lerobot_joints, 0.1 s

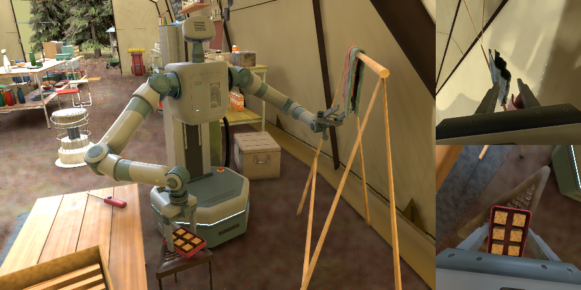R joints 34 54 -48 102 60 -89 23, 527 -394 366, -1 0 -100, -22 97 0, 99. L joints -4 61 -11 110 -127 -36 -159, 605 416 750, 76 -36 54, 55 80 -23, 51. Torso joints 349. Camera 1395 -799 1084, -78 52 -34, 57 82 -4
{"right_j1.pos": 33.6, "right_j2.pos": 53.7, "right_j3.pos": -47.7, "right_j4.pos": 101.7, "right_j5.pos": 59.6, "right_j6.pos": -89.0, "right_j7.pos": 23.4, "right_grip.pos": 78, "left_j1.pos": -4.2, "left_j2.pos": 60.8, "left_j3.pos": -10.5, "left_j4.pos": 109.7, "left_j5.pos": -127.2, "left_j6.pos": -35.8, "left_j7.pos": -158.6, "left_grip.pos": 39, "t1.pos": 349.3}

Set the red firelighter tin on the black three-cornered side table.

{"right_j1.pos": 33.3, "right_j2.pos": 53.4, "right_j3.pos": -47.9, "right_j4.pos": 101.1, "right_j5.pos": 59.1, "right_j6.pos": -88.4, "right_j7.pos": 23.2, "right_grip.pos": 70, "left_j1.pos": -4.2, "left_j2.pos": 60.8, "left_j3.pos": -10.5, "left_j4.pos": 109.7, "left_j5.pos": -127.2, "left_j6.pos": -35.9, "left_j7.pos": -158.6, "left_grip.pos": 39, "t1.pos": 349.4}
